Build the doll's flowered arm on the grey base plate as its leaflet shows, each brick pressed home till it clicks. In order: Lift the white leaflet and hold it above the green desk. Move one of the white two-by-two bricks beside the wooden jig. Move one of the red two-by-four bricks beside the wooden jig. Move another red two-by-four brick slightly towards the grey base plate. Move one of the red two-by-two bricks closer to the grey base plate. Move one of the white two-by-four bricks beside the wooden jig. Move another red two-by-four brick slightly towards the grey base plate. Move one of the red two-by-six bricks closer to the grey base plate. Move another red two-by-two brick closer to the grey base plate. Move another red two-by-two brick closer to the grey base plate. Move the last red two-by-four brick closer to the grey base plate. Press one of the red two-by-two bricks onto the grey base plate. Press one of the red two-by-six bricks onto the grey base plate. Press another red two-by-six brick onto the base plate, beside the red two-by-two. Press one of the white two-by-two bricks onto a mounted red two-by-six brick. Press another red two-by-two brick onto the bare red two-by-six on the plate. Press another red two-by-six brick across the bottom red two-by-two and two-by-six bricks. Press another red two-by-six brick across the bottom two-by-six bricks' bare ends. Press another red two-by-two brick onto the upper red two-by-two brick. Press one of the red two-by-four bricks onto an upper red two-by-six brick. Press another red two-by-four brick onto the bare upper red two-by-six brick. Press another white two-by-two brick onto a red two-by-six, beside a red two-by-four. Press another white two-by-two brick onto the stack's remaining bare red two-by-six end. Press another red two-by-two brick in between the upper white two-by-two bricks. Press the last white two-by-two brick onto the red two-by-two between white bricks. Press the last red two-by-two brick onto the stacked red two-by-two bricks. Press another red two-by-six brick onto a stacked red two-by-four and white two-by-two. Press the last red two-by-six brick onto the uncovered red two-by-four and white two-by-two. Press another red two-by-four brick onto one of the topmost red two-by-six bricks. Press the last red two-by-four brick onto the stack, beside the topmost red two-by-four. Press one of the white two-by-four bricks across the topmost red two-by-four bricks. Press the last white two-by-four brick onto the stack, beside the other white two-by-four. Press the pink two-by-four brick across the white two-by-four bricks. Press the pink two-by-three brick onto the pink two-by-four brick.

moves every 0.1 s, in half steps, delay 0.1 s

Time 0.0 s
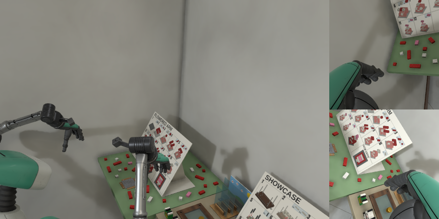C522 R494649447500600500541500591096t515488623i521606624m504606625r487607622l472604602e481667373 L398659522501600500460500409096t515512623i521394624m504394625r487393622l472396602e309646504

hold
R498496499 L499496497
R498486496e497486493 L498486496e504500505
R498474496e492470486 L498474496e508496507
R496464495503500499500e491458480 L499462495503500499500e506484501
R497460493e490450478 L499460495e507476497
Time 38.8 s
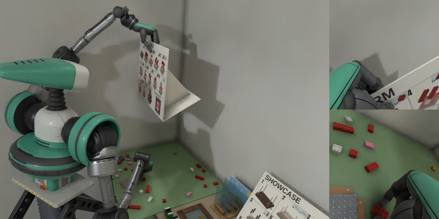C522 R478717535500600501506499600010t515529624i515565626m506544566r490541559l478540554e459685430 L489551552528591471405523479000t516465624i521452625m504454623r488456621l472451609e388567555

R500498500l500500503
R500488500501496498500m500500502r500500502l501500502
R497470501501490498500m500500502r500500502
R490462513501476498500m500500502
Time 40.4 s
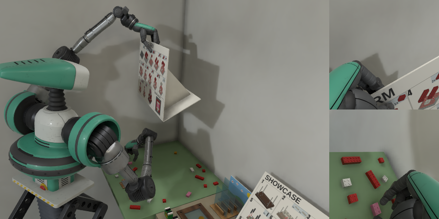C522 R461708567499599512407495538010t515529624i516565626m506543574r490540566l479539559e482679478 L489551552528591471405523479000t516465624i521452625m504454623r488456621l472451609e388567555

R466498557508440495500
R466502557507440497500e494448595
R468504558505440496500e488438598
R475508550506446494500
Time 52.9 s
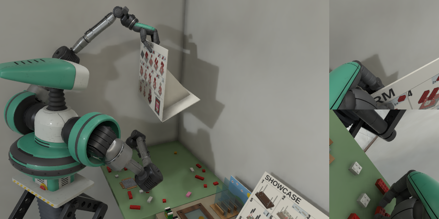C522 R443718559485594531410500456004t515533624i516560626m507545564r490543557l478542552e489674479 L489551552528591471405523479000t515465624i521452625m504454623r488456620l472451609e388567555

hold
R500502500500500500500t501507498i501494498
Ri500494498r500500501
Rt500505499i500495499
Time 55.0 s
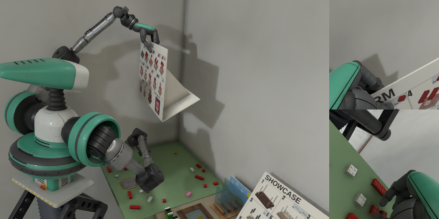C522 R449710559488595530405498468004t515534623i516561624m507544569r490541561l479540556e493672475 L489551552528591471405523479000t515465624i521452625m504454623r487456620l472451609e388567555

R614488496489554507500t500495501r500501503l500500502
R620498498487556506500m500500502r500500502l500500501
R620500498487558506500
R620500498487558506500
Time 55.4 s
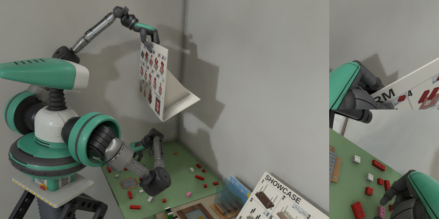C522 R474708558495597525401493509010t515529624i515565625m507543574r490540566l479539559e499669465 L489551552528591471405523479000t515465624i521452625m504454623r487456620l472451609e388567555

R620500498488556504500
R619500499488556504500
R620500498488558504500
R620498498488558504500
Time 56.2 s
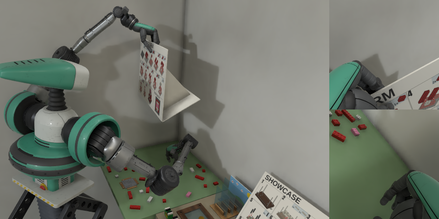C522 R526708557501600508442494581011t515529624i515565625m506543575r490540566l479539559e506661461 L489551552528591471405523479000t515465624i521452625m504454623r487456620l472451609e388567555

R594506498491546504500
R567510501493534503500
R539514500496522500500
R516510500
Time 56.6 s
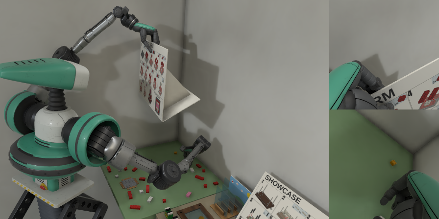C522 R543710556499600502469498595011t515529624i515565625m506543575r490540566l479539559e507659465 L489551552528591471405523479000t515465624i521452625m504454623r487456620l472451609e388567555

Lt501472488m501511493r501501500
R499500502
hold
hold
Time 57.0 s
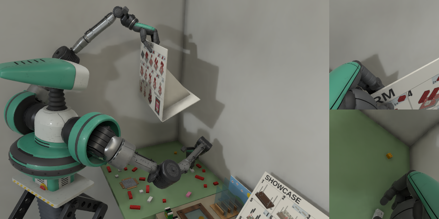C522 R545711556500600501471499596011t515529624i515565625m506543575r490540566l479539559e506659466 L489551552528591471405523479000t515465624i521452625m505454623r488455621l472451609e388567555

R509502501500504500500t500497500i500503500
R517506499500506500500t500492500i500507500
R512512500i500507500
R504516500
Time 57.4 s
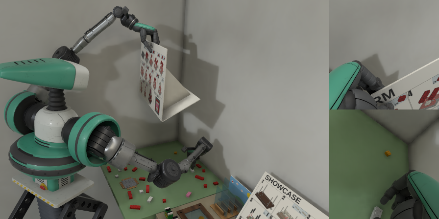C522 R547712556500600501474499597018t515524624i515570625m506543575r490540566l479539559e506659467 L489551552528591471405523479000t515465624i521452625m505454623r488455621l472451609e388567555

R500520500
R500522500
R498518499
R500510500
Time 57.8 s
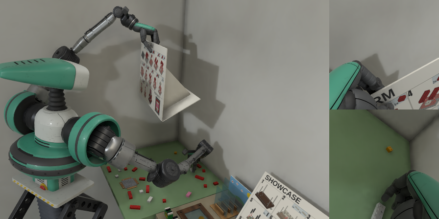C522 R547716556500600501474499596022t515521624i515573625m506543575r490540566l479539559e505660468 L489551552528591471405523479000t515465624i521452625m505454623r488455621l472451609e388567555

hold
hold
hold
R498502499
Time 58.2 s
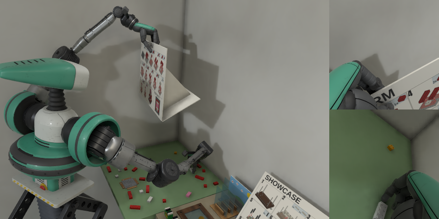C522 R547717556500600501474499596023t515521624i515573625m506543575r490540566l479539559e505660468 L489551552528591471405523479000t515465624i521452625m505454623r488455621l472451609e388567555

hold
R500504500
R500504500
hold
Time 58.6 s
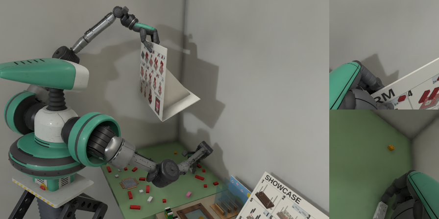C522 R547717556500600501474499596023t515520624i515573625m506543575r490540566l479539559e505660469 L489551552528591471405523479000t515465624i521452625m505454623r488455621l472451609e388567555

Rt499501501
R498504499500502500500t500503501i500497500
R500502500t500505500i500495500
Rt500507500i500495500
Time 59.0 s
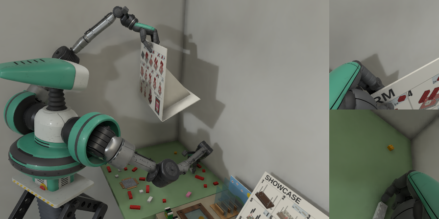C522 R547717556500600501475499597022t515521625i515572626m506543575r490540566l479539559e505660468 L489551552528591471405523479000t515465624i521452625m505454623r488455621l472451609e388567555

Rt500507500i500495500
Rt500506500i500495500
Rt500504499i500497499m500500499
Rt501509498i501493498m500500498r500500498l500500499
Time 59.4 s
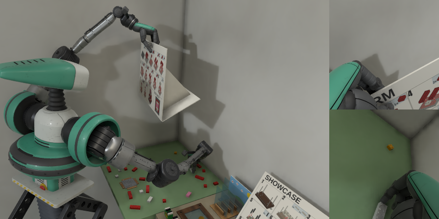C522 R547717556500600501475499597017t515524625i515568626m506543575r490540566l479539559e505660468 L489551552528591471405523479000t515465624i521452625m505454623r488455621l472451609e388567555

Rt501513496i502489496m500500497r500500497l501500497
Ri501489497m500500497
Rt501513497m500500497r500500497l501501497
Ri501489498m500500497r500500497
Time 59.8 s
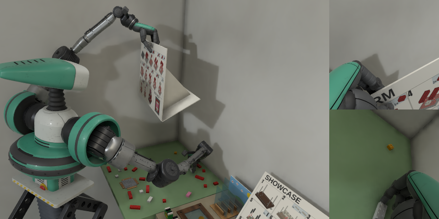C522 R547717556500600501475499597015t515525624i515567625m506543571r490540563l479539556e505660468 L489551552528591471405523479000t515465624i521452625m505454623r488455621l472451609e388567555

R497498501m500500497r500500497l500500498
R497484501m500500497r500500497l500500498
R491468499500496500500
R461458491500486500500i501487496m500500497r500501497l500501498
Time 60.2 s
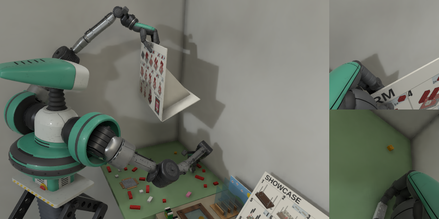C522 R547715556500600501474499597015t515526624i515567626m507543568r490540560l479540554e506660467 L489551552528591471405523479000t515465624i521452625m505454623r488455621l472451609e388567555

R426460483500478500500
R400476480500472500500i502488497m500500497l500501498
R385490478499470502500m500501498r499501499
R379498476499468502500e496506453
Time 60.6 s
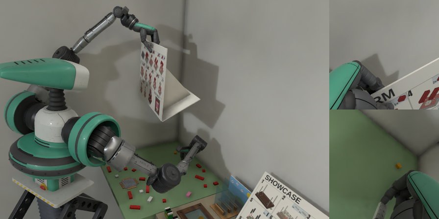C522 R531709553501600501459499591015t515525625i515567625m507543564r490541557l478541552e505662457 L489551552528591471405523479000t515465624i521452625m505454623r488455621l472451609e388567555

R379498476499468502500
R381498477501468503500t500513497m500501499r500501499l500501500
R379500476499468502500
R379502476499468502500
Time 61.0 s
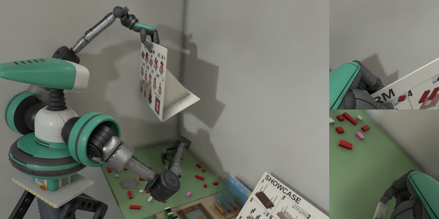C522 R506708549500600501439499579016t515525624i516567625m507545563r490542556l478542551e504663450 L489551552528591471405523479000t515465624i521452625m505454623r488455621l472451609e388567555

R382504478499468502500
R393514480499470502500
R408524482501474503500
R437530488501480503500
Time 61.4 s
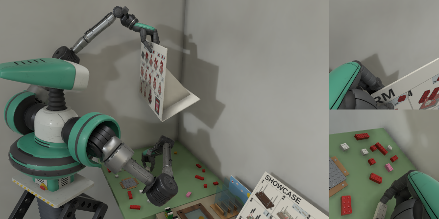C522 R482711544500600500423500564016t514525624i516567625m507545563r490542556l478542551e502666449 L489551552528591471405523479000t515465624i521452625m505454623r488455621l472451609e388567555

R466532494500486500500
R487526499500492500500t502512497i501488497r500501499
R494518499
R498508499500498500500
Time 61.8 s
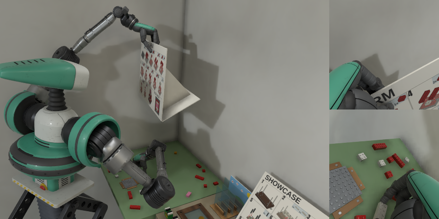C522 R475717543499600500417499556016t515525624i515567625m507545563r490543556l478542551e500668449 L489551552528591471405523479000t515465624i521452625m505454623r488455621l472451609e388567555

hold
hold
hold
Rt501506499i501494499
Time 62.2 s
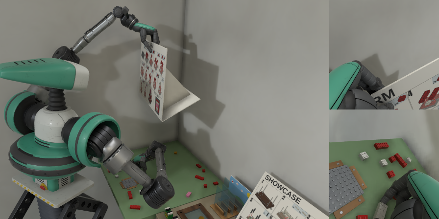C522 R475717543500600500417499556016t515525624i515567625m507545563r490543556l478542551e500668450 L489551552528591471405523479000t515465624i521452625m505454623r488455621l472451609e388567555

Rt499500500i500499500
Rt500499500i500501500
Rt500499500i500502500
Rt500498500i500502500
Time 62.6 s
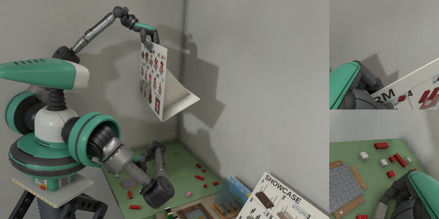C522 R475717543500600500417499556018t515524625i515569626m507545563r490543556l478542551e500668450 L489551552528591471405523479000t515465624i521452625m505454623r488455621l472451609e388567555

Rt500497500i500502500
Rt500497500i500503500
Rm500499505r500498504l501498503
Rm500498507l500499503
